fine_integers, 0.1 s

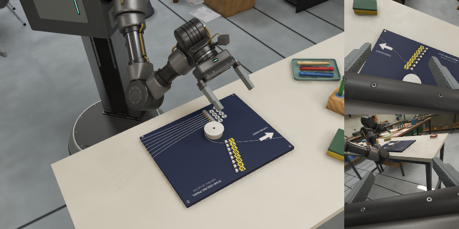R 439 -92 953, 14 99 -7, 99 -14 1, 110. L 382 697 923, 43 70 -58, 85 -52 0, 110. Camera 1109 834 1573, -66 -30 -69, -33 94 -9
43925,-9249,95303,-13618,-11986,-12848,11000,38219,69663,92282,-21363,-11946,-11074,10992

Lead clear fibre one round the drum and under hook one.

done
